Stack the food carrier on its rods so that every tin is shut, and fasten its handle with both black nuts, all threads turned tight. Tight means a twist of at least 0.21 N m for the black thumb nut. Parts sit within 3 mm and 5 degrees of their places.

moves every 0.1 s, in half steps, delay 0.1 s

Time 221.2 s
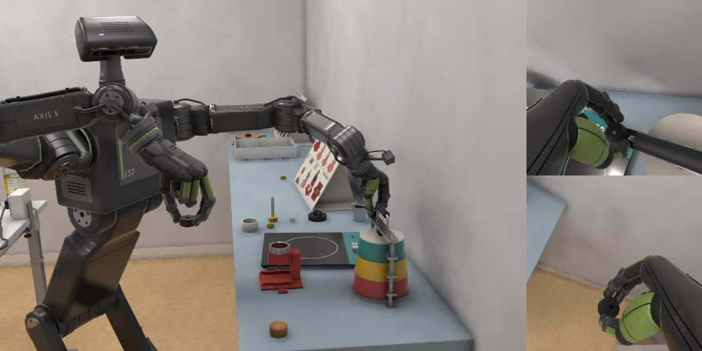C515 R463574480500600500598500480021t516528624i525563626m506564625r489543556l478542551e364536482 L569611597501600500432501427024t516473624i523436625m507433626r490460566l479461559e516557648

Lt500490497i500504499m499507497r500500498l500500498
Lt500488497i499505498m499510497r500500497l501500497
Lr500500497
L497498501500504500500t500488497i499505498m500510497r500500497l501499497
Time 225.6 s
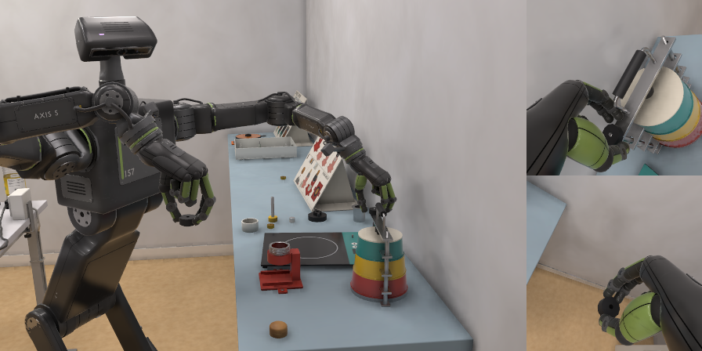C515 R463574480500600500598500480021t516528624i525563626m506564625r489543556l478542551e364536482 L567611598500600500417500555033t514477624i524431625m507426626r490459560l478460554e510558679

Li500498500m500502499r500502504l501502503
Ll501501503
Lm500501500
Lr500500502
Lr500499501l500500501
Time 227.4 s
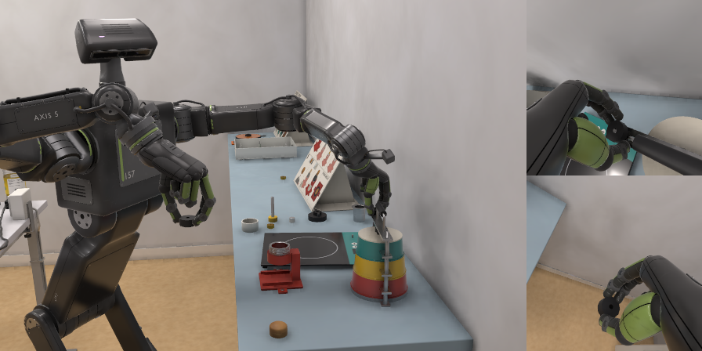C515 R463574480500600500598500480021t516528624i525563626m506564625r489543556l478542551e364537482 L569611599501600500432501427027t515474624i524433625m507430626r490460566l478461560e516556649

Lt501485496i499506499m499508497
Li499506499r500500497l501500497
Lt501487496i499508498m500510497r500500497l501500497
Lt501487496
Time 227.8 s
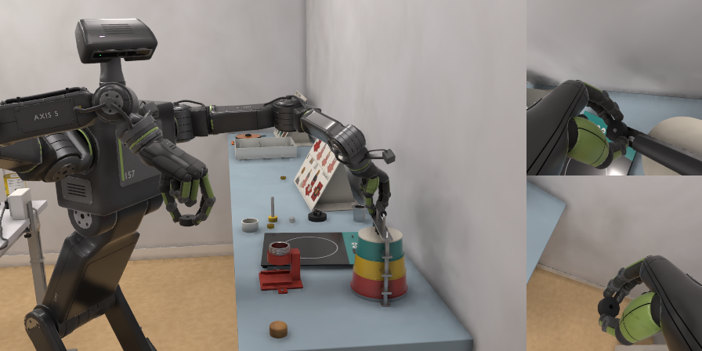C515 R463574480500600500598500480021t516528624i525563626m506564625r489543556l478542551e364537482 L569611599500600500432500427022t516469623i523434625m506431625r490460562l479461556e516556649

L498498504500502500500r500500497l500500498
L499498502500522500500r500500497l500500498
L497498501500548500500l500500498
L496496503500564500500
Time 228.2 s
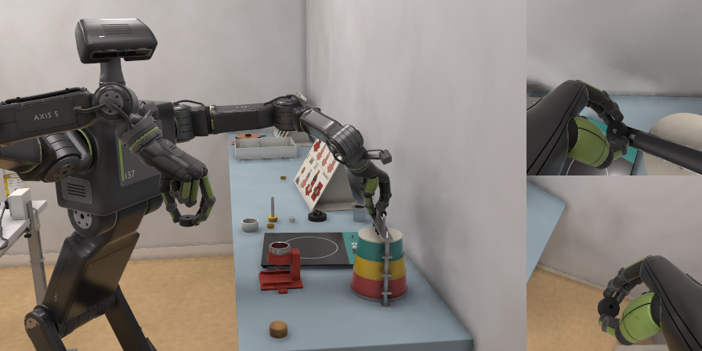C515 R463574480500600500598500480021t516528624i525563626m506564625r489543556l478542551e364537482 L569611599500600500424500435021t517470623i523435625m506432625r490460559l479461554e516556651

L497496501500566500500t497486496r500499498l500499498
L498498499500544500500
L496498498500518500500t492486496
Lt491487496r499498499l500499499
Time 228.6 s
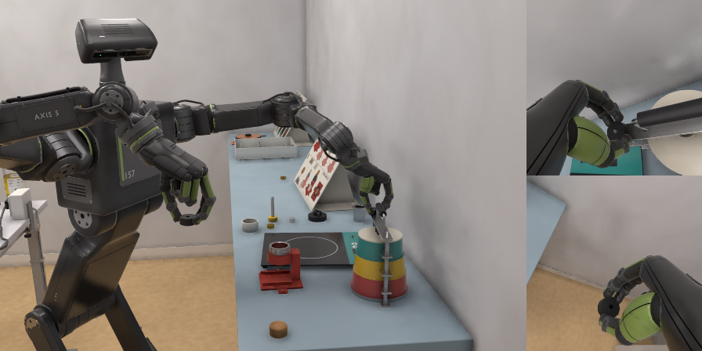C515 R463573480500600500598500480021t516528624i525563626m506564625r489543556l478542551e364537482 L569611599500600501405501468020t521469623i523435624m506433625r491459557l479460552e515556662

hold
L496498503498502499500
L496498503499532502500
L496498503499566502500t492488496i500506499r500499500l500499500
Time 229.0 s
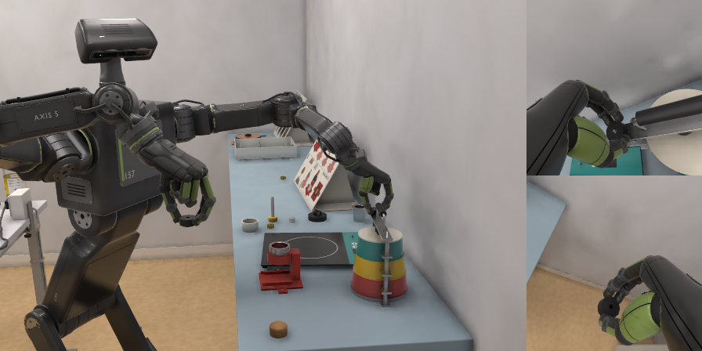C515 R463574480500600500598500480021t516528624i525563626m506564625r489543556l478542551e364537482 L569611599501600500404501472019t519468623i523436624m506432625r490458556l478459551e514556663

L496496504500556500500
L496498507501524498500t491489496i500503499m501510497
L499498506500506500500t491488496i500502500m500512497
hold
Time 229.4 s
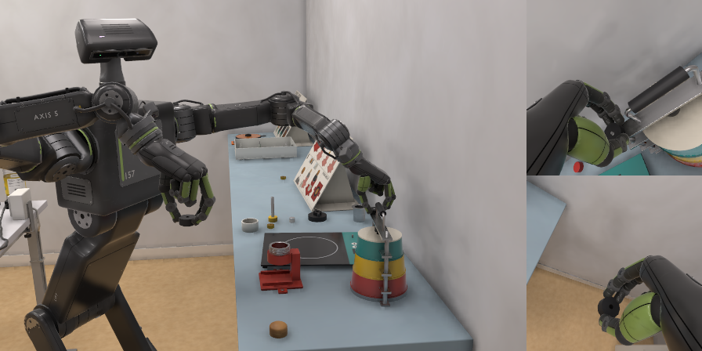C515 R463574480500600500598500480021t516528624i525563626m506564625r489543556l478542551e364537482 L568611599501600500400501503015t518467623i523440624m506432625r490457556l478458551e513556671

hold
L496498507500538500500
L496498509500572500500
L499498511500552500500t491490496i499502499m500512495
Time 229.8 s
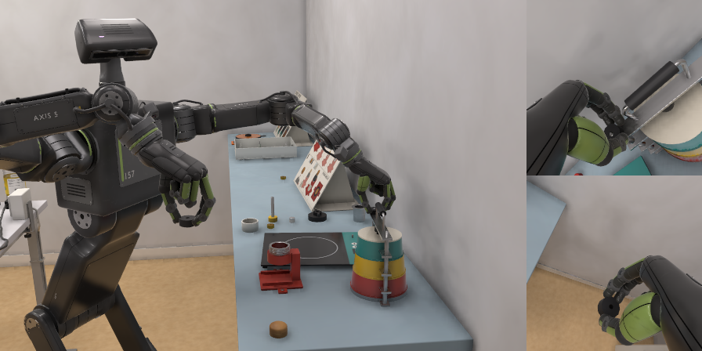C515 R463574480500600500598500480021t516528624i525563626m506564625r489543556l478542551e364537482 L568611598500600500403500522012t516465623i523441624m506433626r490457556l478458551e512556673

L502496510500518500500t493490496i499504499m500513495
Lt495490496m500512496
Lt498490497m500509497
Lt500489496i500502499
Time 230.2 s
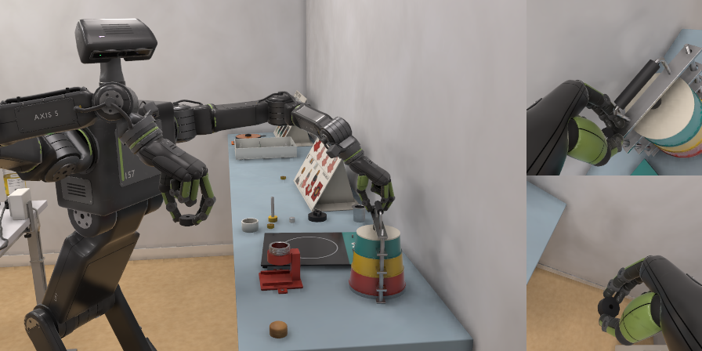C515 R463574480500600500598500480021t516528624i525563626m506564625r489543556l478542551e364537482 L568611599500600500407500537007t511464622i522444623m507438624r490457556l478458551e510557678

Lt500491497i500501500m499506498
Lt500497499m499502499
Lt499502500i500498500m500499500
L498494504t499504500i500496500m500497500
Lt499505500i500494501m500495500
Lt501513501i501487502m500490500r500502503l500502504
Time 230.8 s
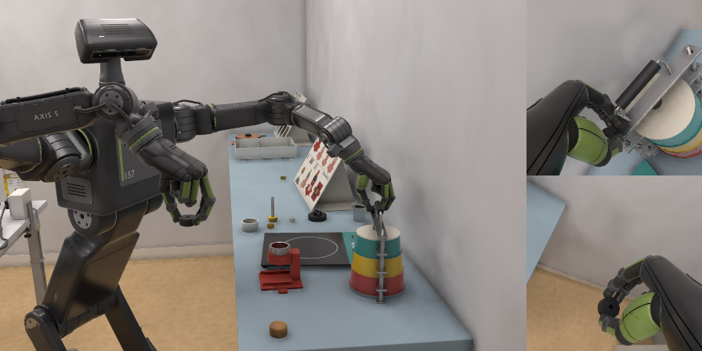C515 R463574480500600500598500480021t516528624i525563626m506564625r489543556l478542551e364537482 L568611599500600500407500537011t512466623i522443623m507436625r490457556l478458551e510557678

L499500502t502513501i501488502r500503504l500501503
Lt503509501i501490501m500495500r500501505l501502505
Lm499499500r500501503l500500503
L499498506m499501500l500500503
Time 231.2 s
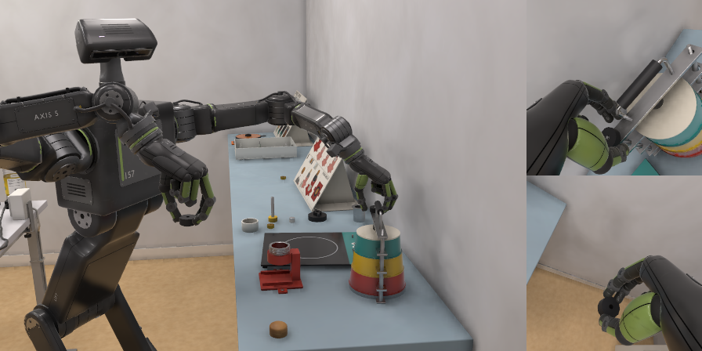C515 R463574480500600500598500480021t516528624i525563626m506564625r489543556l478542551e364537482 L568611600500600500407500537035t513478624i523430625m507426625r490459560l478460555e510557678

L504500520r500500502l500500502
L505500525500480500500r500500502
L505500521498444499500r500500502l501500501
L502500510498418499500r500500502l501500501
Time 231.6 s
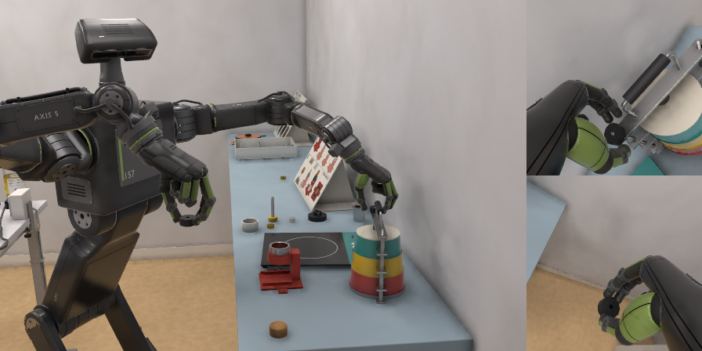C515 R463574480500600500598500480021t516528624i525563626m506564625r489543556l478542551e364537482 L569611603500600500403500526037t514479624i524428625m506427625r490460563l478460558e510557678

L500500504500410500500r500500502
L500498500500408500500r500500502l500501501e521492423
L498498499501408498500
L497496501503430499500
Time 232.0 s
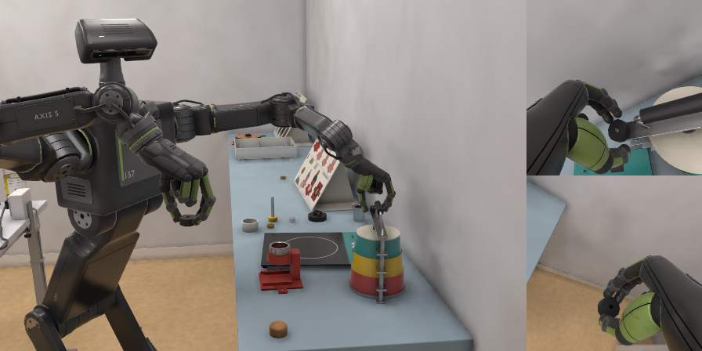C515 R463574480500600500598500480021t516528624i525563626m506564625r489543556l478542551e364537482 L570612604500600499405499469037t514479624i524428625m506427625r490460565l479460559e514557667

L496498503502466501500
hold
hold
hold
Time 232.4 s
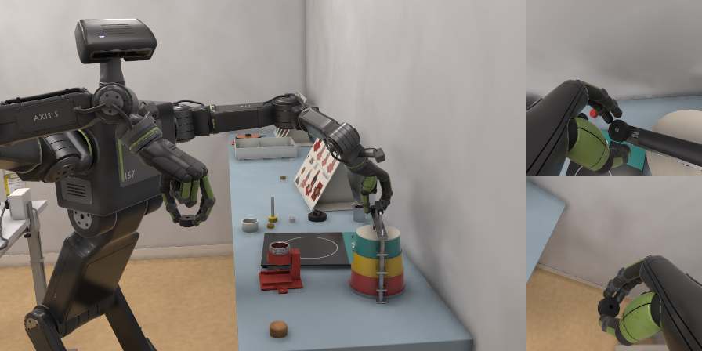C515 R463574480500600500598500480021t516528624i525563626m506564625r489543556l478542551e364537482 L570611604500600500420500440037t514479624i524428625m506427625r490460566l478461559e515556658

Rt504525491i497486495 L498498499t501496500i500504500m500504500
Lt501490500i500510500m500510500
Lt500489500i500511500m500511500
Lt500499500i500500499m500500499
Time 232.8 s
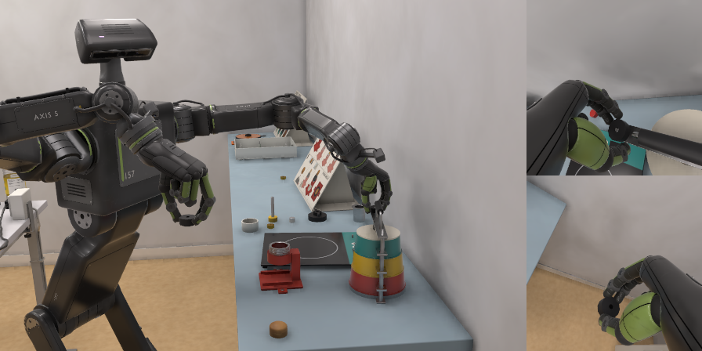C515 R463574480500600500598500480021t516528624i525563626m506564625r489543556l478542551e364537482 L570611604500600500420500440029t515475624i524432625m506432625r490460566l478461559e515556658

L497498501t501491497i499503498m500503497r500500498l501500499
Lt503478492i498509496m500509495r500500497l501500497
Lt503471489i498515496m500513495r500500497
L499496502500504500500t503473490r500500497l501500497
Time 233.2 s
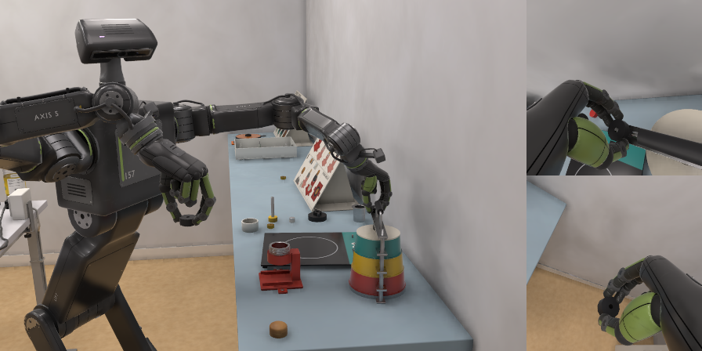C515 R463574480500600500598500480021t517528624i525563626m506564625r489543556l478542551e364537482 L570612604500600500420500440023t515471623i524433625m506434624r490460564l479461558e515556658

L499496502500520500500t503472489i498517495m499515494r500500497
L499496502500538500500t504472489r500500497l501499498
L499496502498548499500r500500497l500500498
L498496499498550499500t501471488m500513495l500500498
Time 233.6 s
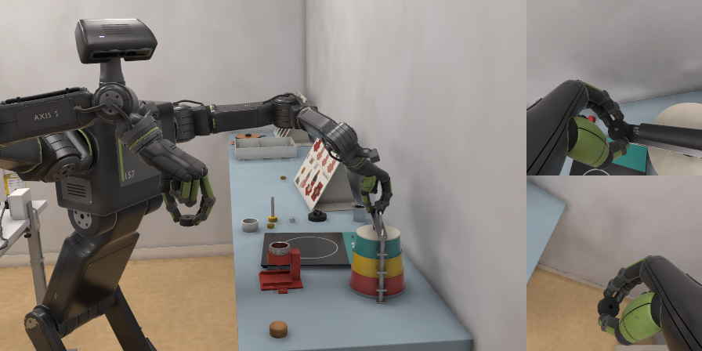C515 R463574480500600500598500480021t517528624i525563626m506564625r489543556l478542551e364537482 L570612604500600500412500452020t517470623i524434625m505435624r490460561l479461555e515556662

L498496499500532500500t498471488r500499497l500500498
Rt502525492i497485495 L498496499500512500500
hold
Lt494472488r499499499l500499499
